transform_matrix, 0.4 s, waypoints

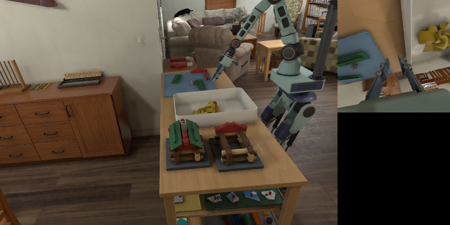R 508 -123 159, 51 0 -86, 1 100 1, 32. Base. Camera 844 1419 764, 2 -87 -49, -100 3 -9
matrix: -0.858 0.010 0.513 0.508 0.012 1.000 0.001 -0.123 -0.513 0.007 -0.859 0.159; gripper: 0.032
base: 0.000 0.000 0.000

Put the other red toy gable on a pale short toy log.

matrix: -0.840 0.015 0.542 0.506 0.012 1.000 -0.010 -0.264 -0.542 -0.002 -0.840 0.146
